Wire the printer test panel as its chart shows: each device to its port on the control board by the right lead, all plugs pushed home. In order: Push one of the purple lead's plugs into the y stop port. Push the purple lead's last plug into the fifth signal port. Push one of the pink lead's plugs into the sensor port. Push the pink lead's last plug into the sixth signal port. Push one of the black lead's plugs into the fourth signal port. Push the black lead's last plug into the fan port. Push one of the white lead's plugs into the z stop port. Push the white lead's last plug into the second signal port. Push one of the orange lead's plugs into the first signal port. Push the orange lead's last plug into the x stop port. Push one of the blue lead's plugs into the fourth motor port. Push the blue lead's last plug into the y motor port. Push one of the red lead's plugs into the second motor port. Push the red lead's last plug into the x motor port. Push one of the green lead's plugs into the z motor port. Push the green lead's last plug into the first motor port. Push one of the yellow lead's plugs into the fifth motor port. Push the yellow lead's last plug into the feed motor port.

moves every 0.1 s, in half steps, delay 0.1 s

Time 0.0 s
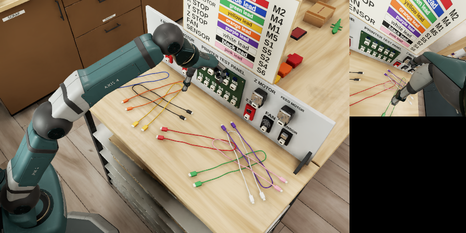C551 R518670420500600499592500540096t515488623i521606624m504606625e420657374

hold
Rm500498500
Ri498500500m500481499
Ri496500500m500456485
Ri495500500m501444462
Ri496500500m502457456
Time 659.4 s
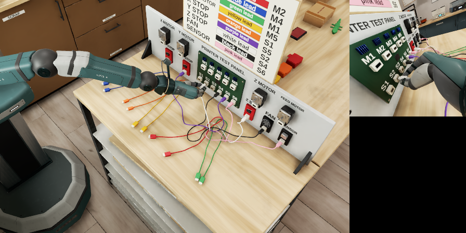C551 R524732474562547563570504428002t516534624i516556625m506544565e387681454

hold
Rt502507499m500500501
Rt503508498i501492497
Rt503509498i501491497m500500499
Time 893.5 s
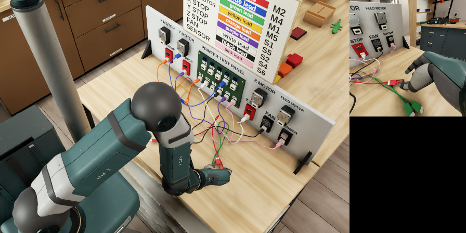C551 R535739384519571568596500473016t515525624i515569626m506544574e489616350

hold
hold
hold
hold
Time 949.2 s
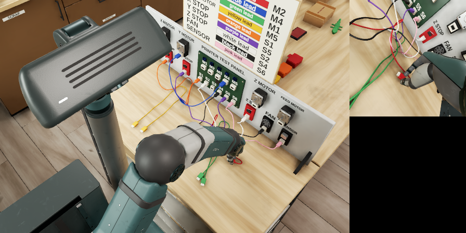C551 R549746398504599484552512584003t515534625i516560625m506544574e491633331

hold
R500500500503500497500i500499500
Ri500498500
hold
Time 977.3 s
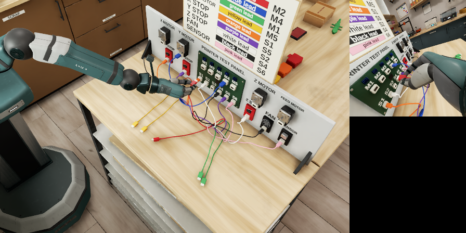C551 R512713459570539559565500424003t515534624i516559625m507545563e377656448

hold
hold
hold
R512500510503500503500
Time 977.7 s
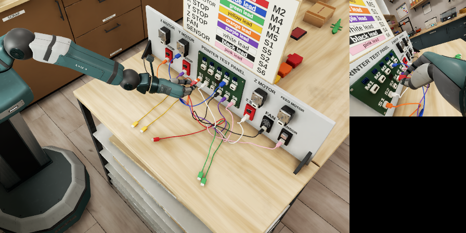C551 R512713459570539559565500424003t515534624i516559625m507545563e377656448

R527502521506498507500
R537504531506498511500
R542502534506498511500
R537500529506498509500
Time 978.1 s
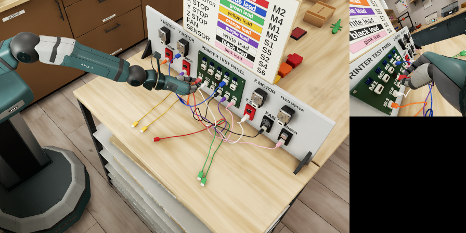C551 R518714464567541562565507424003t515534624i516559625m507545563e380661449

R527500521
R520498516
R516498515500498500500
R510500510
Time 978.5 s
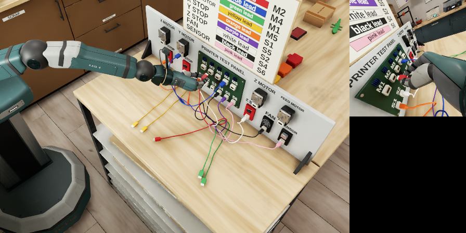C551 R524714469565542563566510425003t515534624i516559625m507545563e383670451

hold
hold
hold
hold
R502500500
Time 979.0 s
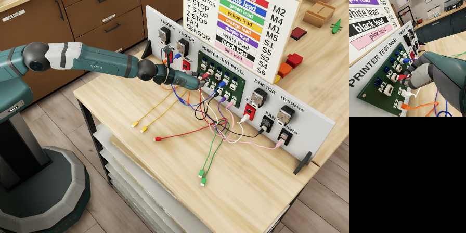C551 R524714470565542563566510426003t515534624i516559625m507545563e384672452

R504500501
R505502503
hold
R502500502
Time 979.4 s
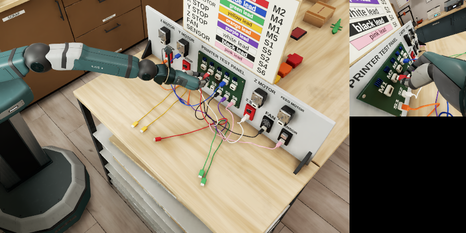C551 R525714470565542563566510426003t515534624i516559625m507545563e385674452

R502500502
R502500502
R500500502
hold
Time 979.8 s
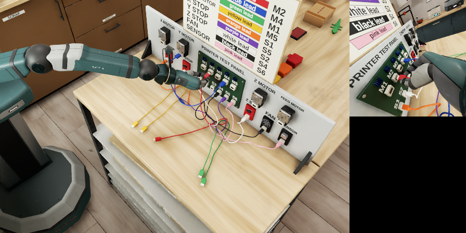C551 R526714470565542564566510426003t515534624i516559625m507545563e385675452

hold
hold
R500498502t503522492i503480492
R500498502500500500500t503520493i503481493
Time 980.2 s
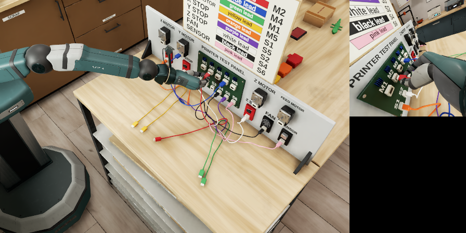C551 R526714471565542564566510426003t515534624i516559625m507545563e385675452

R500496502t503519493i503483493
Rt503518494
R502496502t503517494i502483493
Rt503516495i502484494
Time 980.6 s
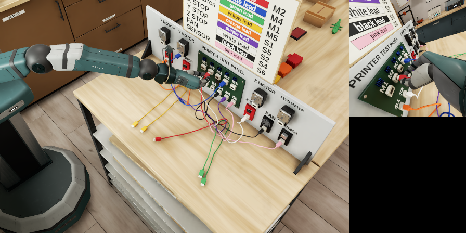C551 R526714471565542564566511426003t515534624i517559626m507545563e385675452

R501496504502500502500
R501496504
R503496505502500502500
R504498507502500502500i501485495
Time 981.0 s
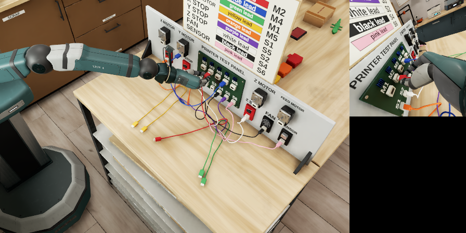C551 R526714471564542564566512426003t515534624i517559626m507545563e385675452

R504498507505500503500t503515495
R506498509505502503500
hold
hold
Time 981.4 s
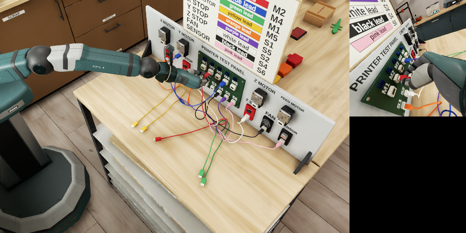C551 R526713471564542564565514426003t514535624i515560626m507545563e385677452

hold
R502502510505502505500t507522491i505476490
R501502514510504508500t508529487i506470485
R503502514510504506500t508529487i507469485
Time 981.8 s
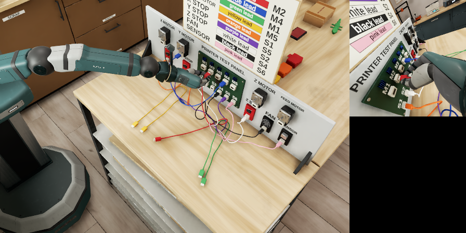C551 R526713471564542564565516425003t513535624i515560626m507545563e386677453

R506502511502500502500
R508500510495496497500t508529487i506469485
R509498512492494493500
R507498515492494492500
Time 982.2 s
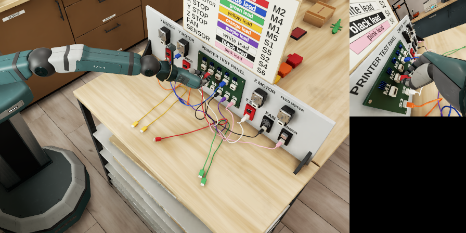C551 R526713472564542565563520425002t513536624i516560626m507545563e386679453

R505498515494496493500
R504500518500498500500
R501504516507502505500
R503506514512504510500
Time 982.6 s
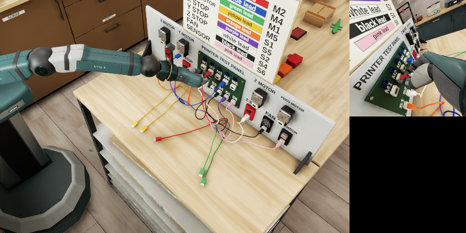C551 R527713473564542565566515426002t514536624i516560626m507545563e386679453

R503506514512506510500
R505506511508504507500
R505504511
R505502511498498498500
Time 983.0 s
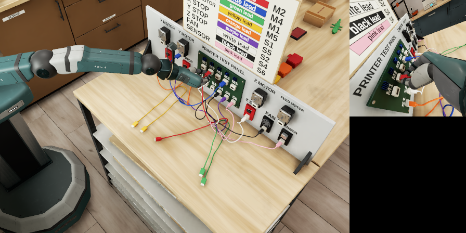C551 R527713473564541565562523425002t513536624i516560626m507545563e387682453

R503504514495496495500t510529487
R503504512495496497500
R503504512498498498500
hold
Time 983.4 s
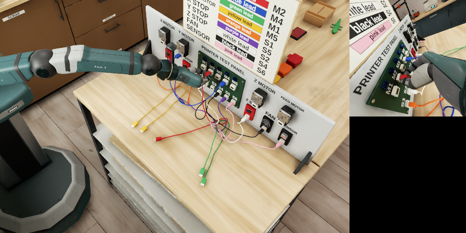C551 R527713473564541565563521425002t514536624i516560626m507545563e386681453

hold
R502504508498498498500t506522491i504476490
R499504504495498495500t502508498i501491498
R498504500495498495500t500499500i500501500
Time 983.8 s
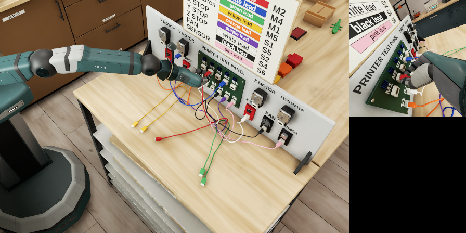C551 R527713473564541565564519425002t515536624i516560626m507545563e386680453

R497504497495498495500t500497500i500503500
R497504497t500495500i500504500
Rt500494500i500504499m500498503
R499500496m500497505
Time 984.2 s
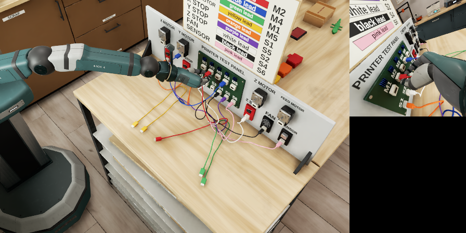C551 R527714473564541565565515426007t515533624i516564626m507545563e385677453

Ri500500499m499500506
Rm499500506
Rm500501505
Rm500500505
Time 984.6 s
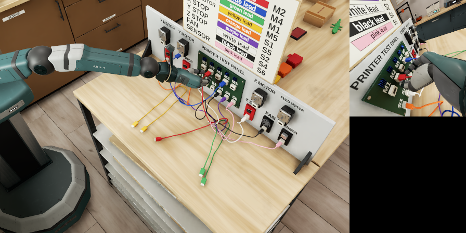C551 R527714472564541564565515426012t515528624i516566625m506543569e385677453

R498500502m500500502
Rm500500502
hold
R500498498
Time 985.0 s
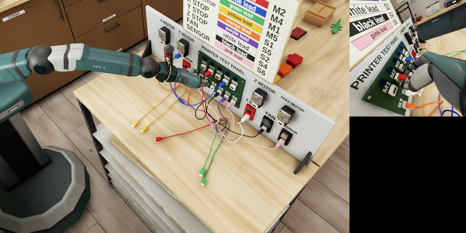C551 R526714472564541565565515426011t515528624i516565625m506543573e385677453

R492488492498500500500
R482478483498502500500t500497500i499503500
R471468478
R462466476500502500500
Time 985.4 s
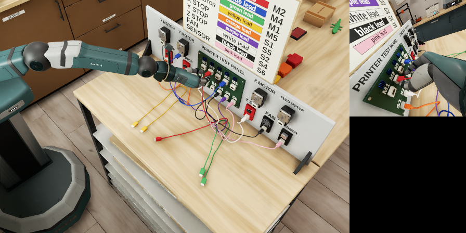C551 R525712470564542564565514425012t515528624i516566625m507543574e384672452

R447460473492500502500t501499500
R432456470482496502500
R425460473464486504500
R424474482446478506500
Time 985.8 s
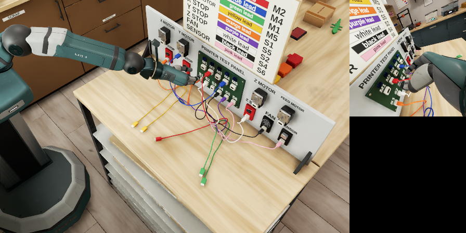C551 R512703463564547561566507425015t515525624i515568625m507543574e376654450

R428492487438472507500
R428508491438470507500
R429526493438468507500
R431542493438466507500
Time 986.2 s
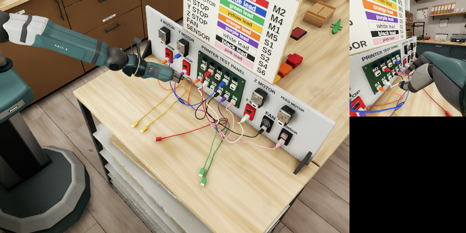C551 R496703460551573546579480442015t515525624i515568625m507543574e365640448

R433548492438466507500
R433542494440466507500
R433536494441464509500
R431532494441464509500
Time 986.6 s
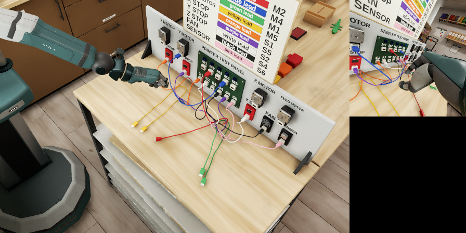C551 R483712457541588524589466471016t515525624i515568625m507543574e358633448

R431528494442462506500
R431528494442462506500
R431528494442462508500
R433526492442460508500
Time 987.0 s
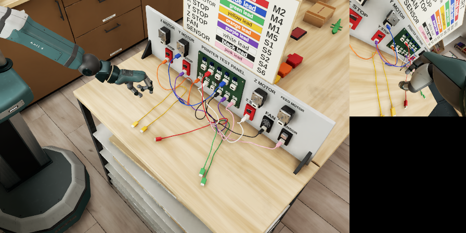C551 R467719454535593491593467517016t515525624i515568625m507543574e352628448

R433528492442460506500
R433530492444460506500
R439528491450462507500
R449526491456466505500
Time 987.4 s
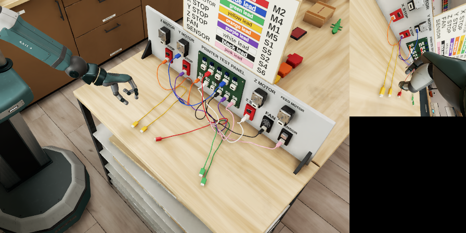C551 R453725451539585464583484553016t515525624i515568625m507543574e345624448

R461520492466474503500
R474512493478484503500
R487506497488492503500
hold
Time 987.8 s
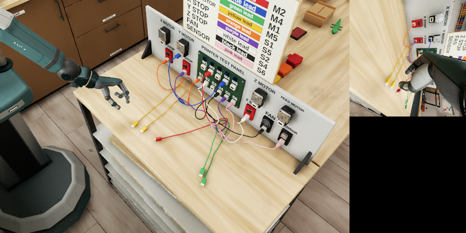C551 R446728449544577454574498568016t515525624i515568625m507543574e342622448

hold
hold
hold
B503500500
B510500500
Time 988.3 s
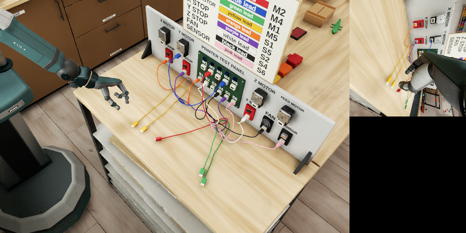C551 R446728449544576453573500569016t515525624i515568625m507543574e342622448

B518500500
B525500500
B531500501
B537500501
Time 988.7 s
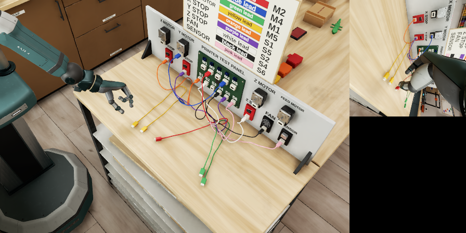C551 R451728443544576453573500569016t515525624i515568625m507543574e347622444

B544500501
B550500501
B555500501
B560500501
